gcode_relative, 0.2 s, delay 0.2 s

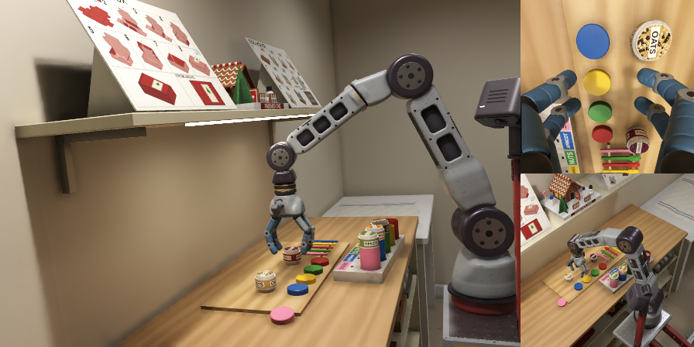R 788 103 119, -1 0 -100, 100 -2 -1, 66, tips 18 -41 147, 18 41 147, -18 41 146, -18 -41 147. Base. Camera 376 1289 467, 37 -92 -11, -93 -37 -9

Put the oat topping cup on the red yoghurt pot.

G91 G1 X21.6 Y12.3 Z-11.2 A-0.3 B-0.1 C0.3 S66.6
